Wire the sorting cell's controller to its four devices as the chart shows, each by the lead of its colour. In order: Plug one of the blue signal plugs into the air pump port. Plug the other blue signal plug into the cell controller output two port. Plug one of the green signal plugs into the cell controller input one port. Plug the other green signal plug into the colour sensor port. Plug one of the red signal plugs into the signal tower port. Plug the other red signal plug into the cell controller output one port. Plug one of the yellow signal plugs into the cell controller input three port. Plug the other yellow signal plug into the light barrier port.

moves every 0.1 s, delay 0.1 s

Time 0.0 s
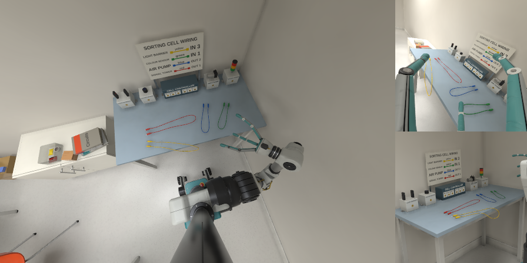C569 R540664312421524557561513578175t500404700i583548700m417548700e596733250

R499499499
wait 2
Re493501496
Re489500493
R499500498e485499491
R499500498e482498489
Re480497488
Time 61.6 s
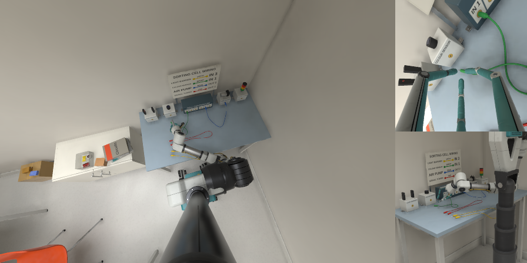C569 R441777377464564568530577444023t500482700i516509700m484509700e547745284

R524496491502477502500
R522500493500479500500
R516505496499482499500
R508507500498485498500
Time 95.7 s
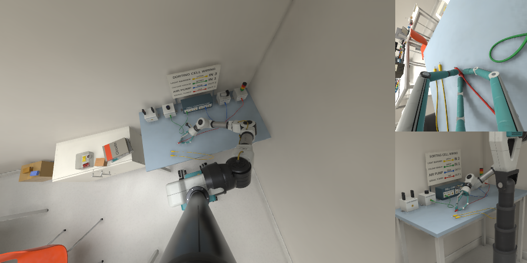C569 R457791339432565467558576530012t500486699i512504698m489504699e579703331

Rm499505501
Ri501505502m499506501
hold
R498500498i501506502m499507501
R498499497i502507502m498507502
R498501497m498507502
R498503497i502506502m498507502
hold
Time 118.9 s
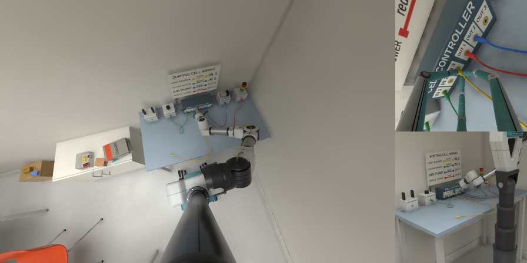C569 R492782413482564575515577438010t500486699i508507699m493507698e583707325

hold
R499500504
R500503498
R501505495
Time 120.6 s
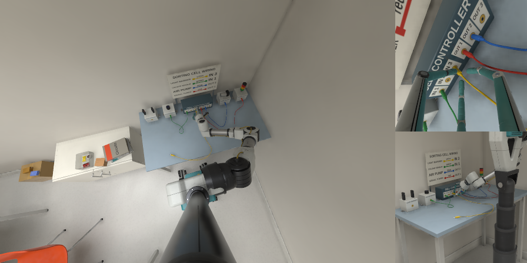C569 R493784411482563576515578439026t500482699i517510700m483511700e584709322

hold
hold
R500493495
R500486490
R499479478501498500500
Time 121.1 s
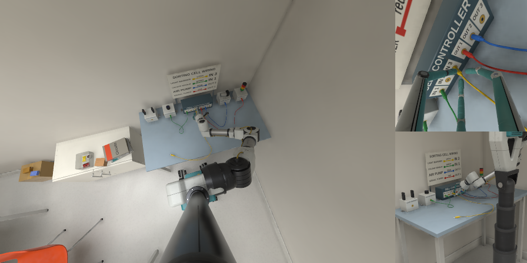C569 R493783410482563576515578439024t500482699i516509700m484509700e585709322

R496476466501496500500
R492479451502492500500
R488483440503488501500
R484489433503484501500
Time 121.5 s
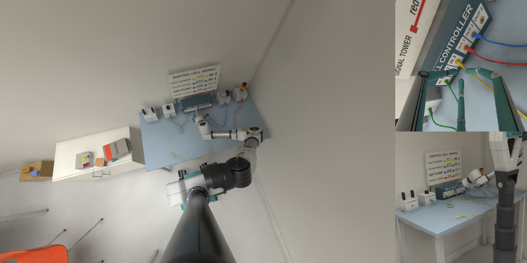C569 R492777400478562575518578440024t500482699i516509700m484509700e589707321

R482494430503481502500e524495483
R480496429503479502500
R480498430503478502500
R480499429502478502500
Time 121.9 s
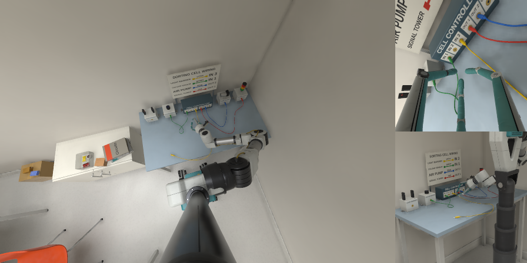C569 R485775379463559572527581447024t500482699i516509700m484509700e596706316

R480500430502477501500
R480499430501477501500
R480499430500476500500
R479499431499476500500
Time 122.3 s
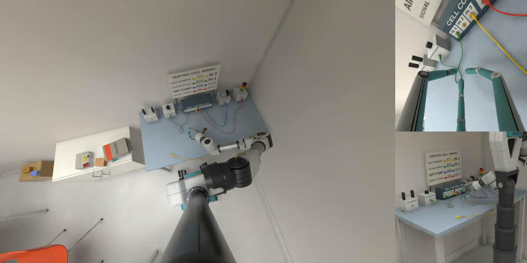C569 R478775358447558562538582457024t500482699i516509700m484509700e600705311

R479499431499476499500
R479498431498476498500
R478498431498477497500
R478498432497478496500e495499507
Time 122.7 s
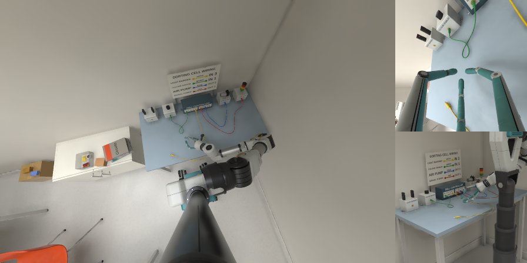C569 R470775336434559546549581467024t500482699i516509700m484509700e602705309

R477499433497479496500e490502509
R478500438498481496500
R478502444498484496500
R479504454499487497500
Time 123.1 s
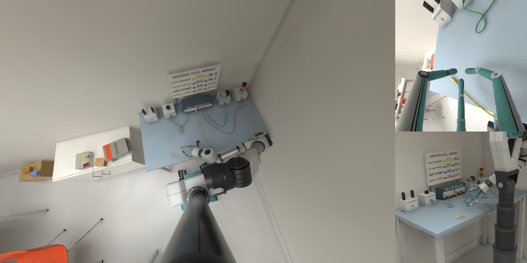C569 R463775315428563530558578476024t500482699i516509700m484509700e599706311

R480506464499490497500
R483507477499492498500
R486507487
R491505494
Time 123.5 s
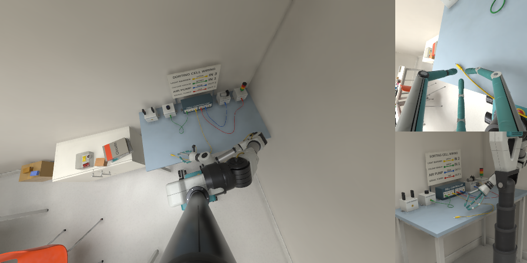C569 R457777304427565522563576482024t500482699i516509700m484509700e593710314

R495503497
R498501498500499499500
hold
hold
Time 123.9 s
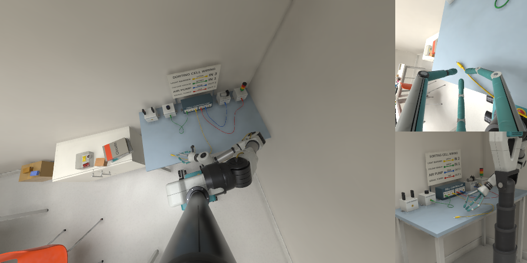C569 R456779303427566520563575483024t500482699i516509700m484509700e591711315

hold
R494503500t500502500i498498500m503498500
R488506502t500504499i495497498m506496498
R480513504t500516495i480488492m520488492
R474517505t500501500i499500500m501499500
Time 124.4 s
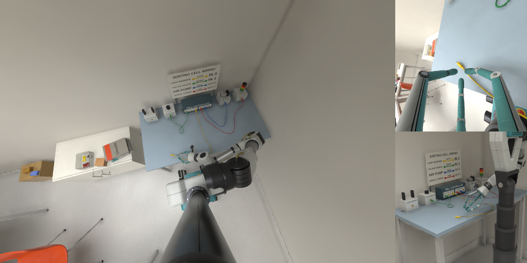C569 R454780304427566520564575483015t500485699i512507698m489507699e588713316

R472522506t500510497i487493496m513492495
R472523506500501500500t500494503i507505504m493505504
R477522505t500496502m493504503
R482520503
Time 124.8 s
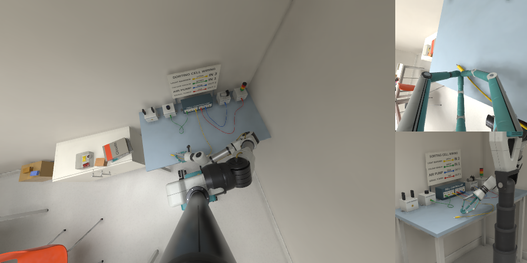C569 R446786306427566520564575483005t500490698i507504698m493503698e580718317

R489516501
R494512500
hold
hold
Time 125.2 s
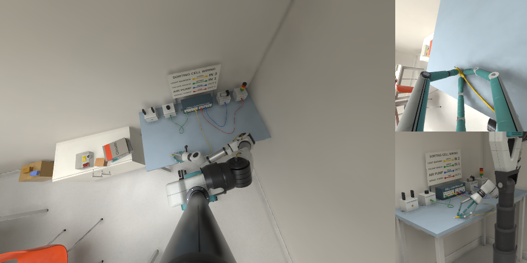C569 R443791307427566520563575482013t500486699i512505699m488505699e578720316

Rm500503500
Ri501504501m500504501
Ri501505501m499505501
Ri501506501m499506501
Ri485494495m515494495
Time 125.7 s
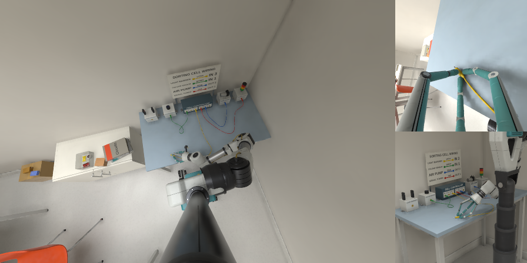C569 R442791307427566520563575482013t500486699i512504699m488504699e578720316

Ri479492492m521492492
Ri483493494m517493494
Ri485498495m516498495
Ri486500495m514500495
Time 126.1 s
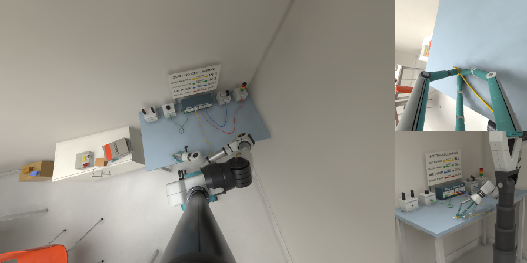C569 R443792307428566520563575482007t500485700i507500697m493500697e578720316

hold
R499500499i486500496m514500496
hold
hold
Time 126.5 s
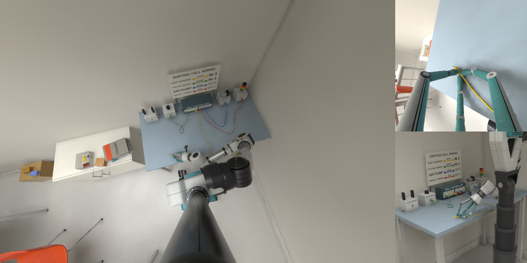C569 R442792307428566520563575482007t500485700i508501698m493501698e578720316

hold
R499493499
R498484500
R495472503500502501500
R490463509501505502500
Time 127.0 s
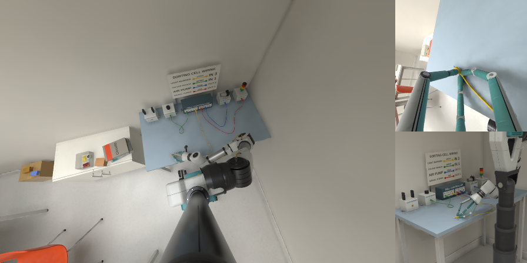C569 R442790307428566520563575482007t500486700i508502698m493502698e578719317

R480461519501510503500
R470463530502515504500
R461473539502520505500
R456483544503523505500
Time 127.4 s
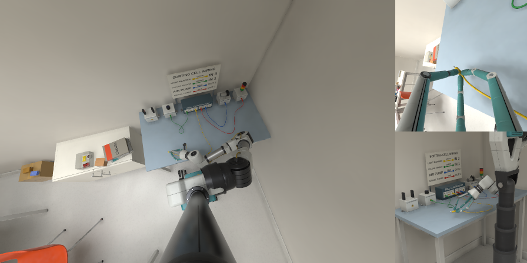C569 R438780312428564527560577478007t500486700i508502698m493502698e574720319

R454492545503524505500
R453496545503525504500
R454498545503526503500
R454499544502526502500
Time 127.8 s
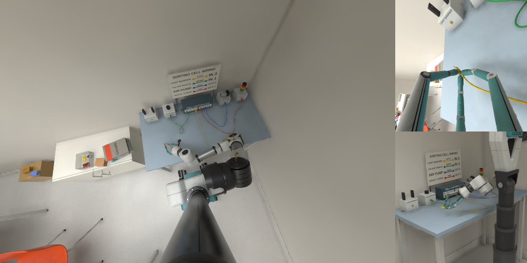C569 R423776330434559547548581465007t500486700i508502698m493502698e555729316

R454499544501526501500
R454499544500526500500
R453499546500526499500
R453499547499526499500
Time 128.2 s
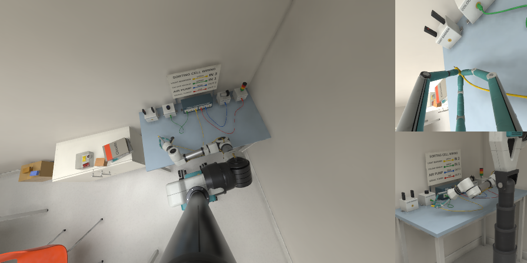C569 R413776343447558562537582456007t500486700i508502698m493502698e539733313

R453501549498525498500
R455504551497524498500
R461507550497521498500
R467511546497518499500
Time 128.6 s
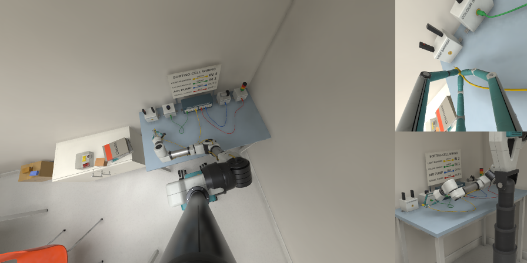C569 R399777362468560574524580445007t500486700i508502698m493502698e509730308

R476512539497513499500
R483512533498509500500
R489511525
R493508518
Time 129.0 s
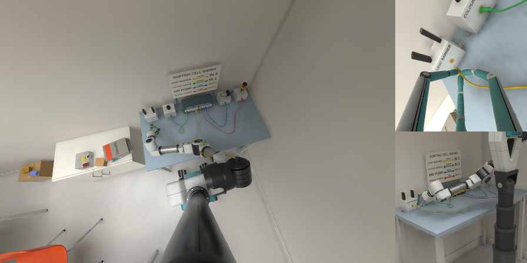C569 R393780373479562576517578440007t500486700i508502698m493502698e497725307

R497505510
hold
R500500501
hold
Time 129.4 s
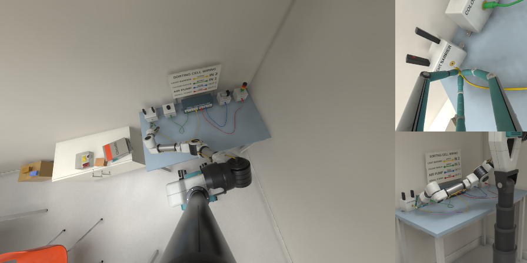C569 R392783378480562576515578440007t500486700i508502698m493502698e494723306

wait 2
R499499502499500499500
R499499505498501499500
R498499507
R498499508498502499500
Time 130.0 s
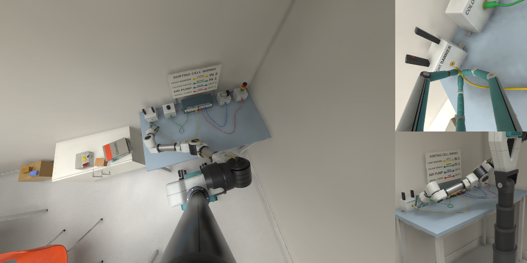C569 R391783379481563575516578439007t500486700i508502698m493502698e493722306

R497499509
R497498510
R497498511500500500500
R498497510
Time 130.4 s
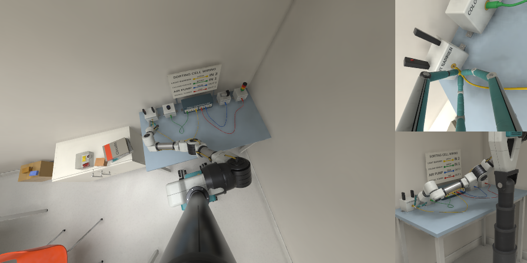C569 R391783382482564574515576437007t500486700i508502698m493502698e490720307

R498496509
R498496510
R498497509
R499497508
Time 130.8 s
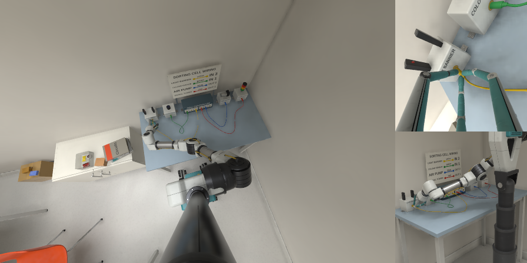C569 R390782384482565574515576437008t500486700i508505699m493505698e489719308

R499497507
hold
Ri486493495m514493495
hold
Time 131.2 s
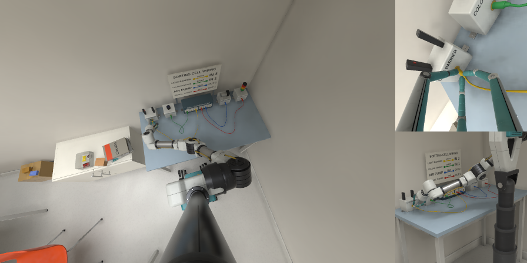C569 R390782385482565574515576437010t500486700i508507699m493507698e488718308

hold
R501500506
hold
R500499508
R500498509
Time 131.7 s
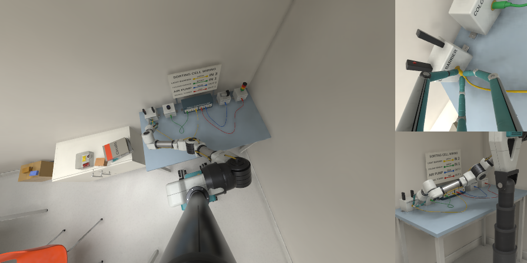C569 R390782386482565574515576437010t500486700i508507699m493507699e488718308

R499497511
R499497511
hold
R500498508
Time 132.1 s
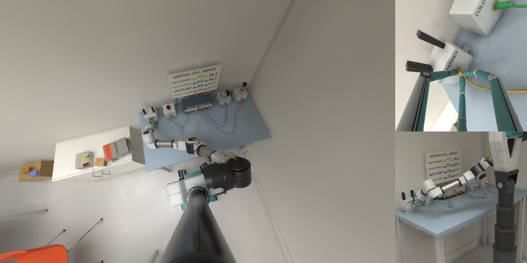C569 R389782387482565574515576437011t500486700i508508699m494508698e488718309

R501501503
R502504498
R502506495
R502506493
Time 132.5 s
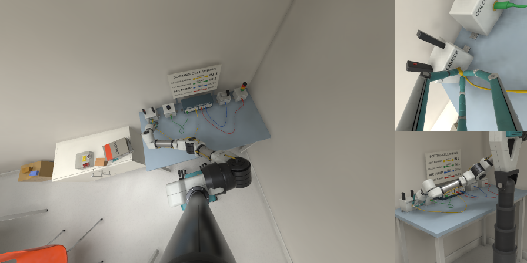C569 R389782387482565574515576437010t500486700i508507699m494507699e488718308

R502504494
hold
hold
hold
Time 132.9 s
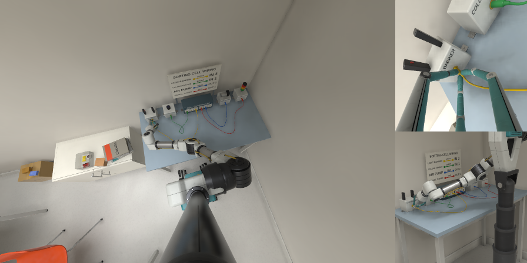C569 R390783385482564574515577438006t500486700i507501698m493501698e489719307

hold
Rt500497500i509509502m491509502
Rt500496500i511511502m489511502
Ri512512502m488512502
Ri504503500m495503500
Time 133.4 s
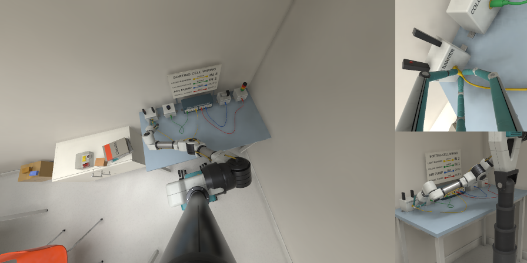C569 R390784384482564574515577437018t500483700i513508700m487508699e489719307

Ri499499500m501499500
Ri497497499m503497499
hold
hold
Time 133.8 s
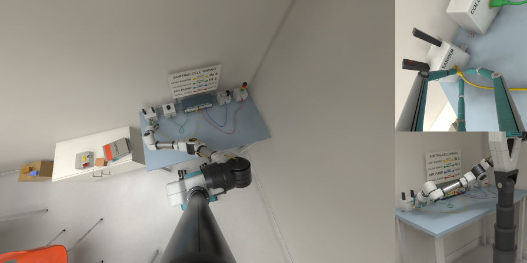C569 R390784384482564574515577438024t500482700i516510700m484510700e489719307

R501493496t500497500i502501500m498501500
R503487492t500491500i507504500m493504500
R507477486t500487500i512507500m488507500e515505509
R512469480t500484500i514508500m485508500
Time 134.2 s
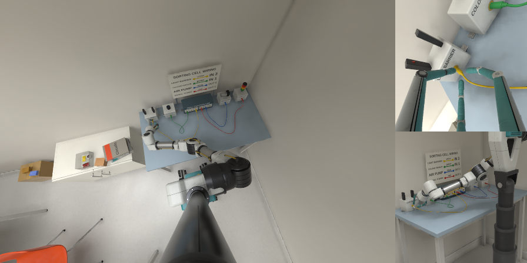C569 R391781382482564574515577438040t500473700i522513699m478513699e491720308

R520462473502500500500i510506500
R527458466503500501500
R533457461504500501500i502501500
R538458459504501501500
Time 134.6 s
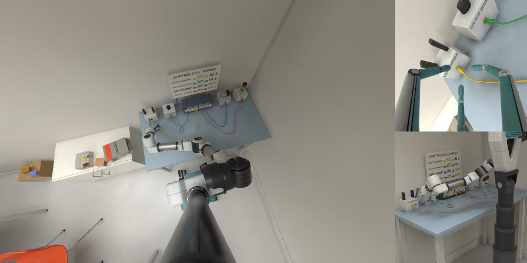C569 R397769373481563576515578439062t500462700i532519699m467519699e501725310

R540459459504501501500
R540462459504501501500
R536467463504501501500
R531472468
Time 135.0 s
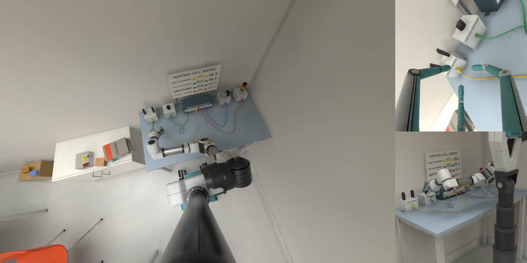C569 R409757361480559578514581442062t500462700i532519699m467519699e512730310

R523479476
R516485482
R509491489501500499500
hold
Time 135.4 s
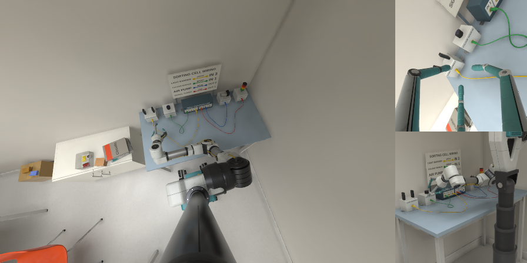C569 R415752356480558579513581443062t500462700i532519699m467519699e515732309

hold
hold
hold
hold
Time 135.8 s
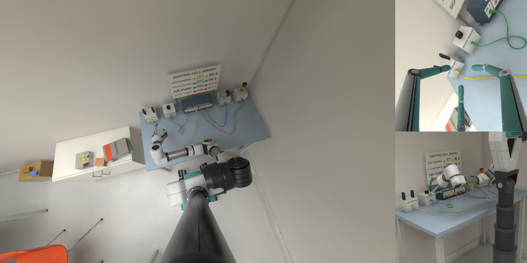C569 R415751355481558579514582444062t500462700i532519699m467519699e516732309

hold
hold
hold
hold
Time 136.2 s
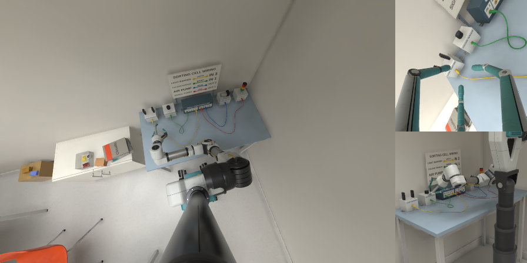C569 R415751355481558579514582444062t500462700i532519699m467519699e516732309

hold
hold
hold
hold
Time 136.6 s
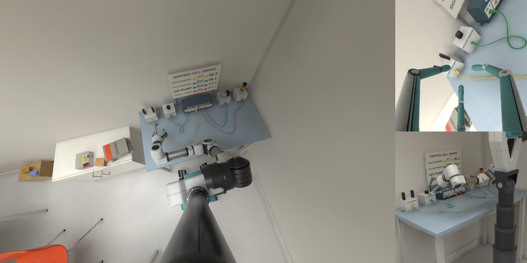C569 R415751355481558579514582444062t500462700i532519699m467519699e516732309

done
